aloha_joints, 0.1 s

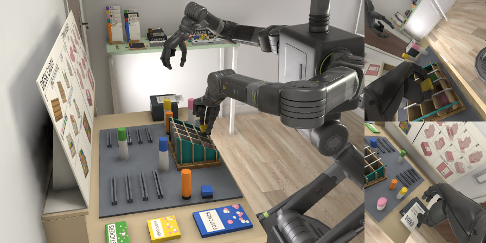R joints 76 71 -48 117 79 -83 28, 453 -303 240, -1 0 -100, 96 26 -1, 40, tips 15 19 124, 24 74 126, 6 74 125, -10 40 66, -22 39 60. L joints 100 41 -100 116 93 -45 -19, 410 37 120, 17 0 -98, -1 100 0, 28, tips 15 -25 124, 23 -67 126, 6 -67 125, -10 -42 56, -22 -42 51. Torso joints 254. Base. Camera 693 1106 676, -17 -88 -44, -98 19 -2
[1.739, 0.723, -1.737, 2.030, 1.617, -0.783, -0.333, 0.29, 0.015, -0.025, 0.124, 0.023, -0.067, 0.126, 0.006, -0.067, 0.125, -0.010, -0.042, 0.056, -0.022, -0.042, 0.051, 1.333, 1.234, -0.836, 2.049, 1.374, -1.442, 0.487, 0.42, 0.015, 0.019, 0.124, 0.024, 0.074, 0.126, 0.006, 0.074, 0.125, -0.010, 0.040, 0.066, -0.022, 0.039, 0.060, 0.254, 0.000, 0.000, 0.000]

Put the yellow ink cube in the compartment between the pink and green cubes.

[1.725, 0.723, -1.744, 2.031, 1.597, -0.771, -0.330, 0.13, 0.017, -0.047, 0.118, 0.022, -0.055, 0.122, 0.006, -0.057, 0.121, -0.010, -0.042, 0.056, -0.021, -0.042, 0.051, 1.333, 1.234, -0.836, 2.049, 1.374, -1.442, 0.486, 0.43, 0.015, 0.019, 0.125, 0.024, 0.074, 0.125, 0.006, 0.074, 0.125, -0.010, 0.040, 0.065, -0.021, 0.039, 0.060, 0.254, 0.000, 0.000, 0.000]
